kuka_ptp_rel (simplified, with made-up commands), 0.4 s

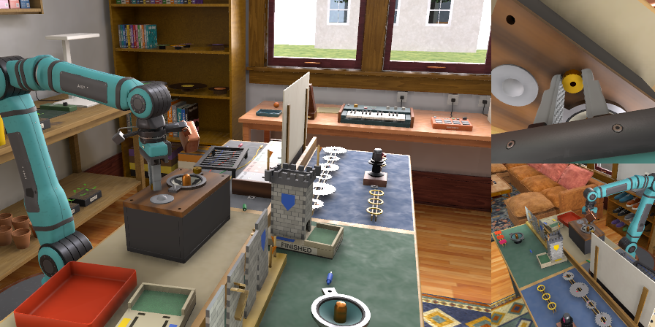R joints 26 -18 116 0 83 -55, 406 -182 156, 0 0 -100, -48 88 0, 22. Base. Camera 697 -1325 604, -4 95 -32, 100 5 0

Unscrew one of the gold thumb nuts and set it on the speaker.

PTP_REL {A1 0.05, A2 0.06, A3 0.06, A4 0.03, A5 -0.17, A6 -0.06}
GRIP(37.4)
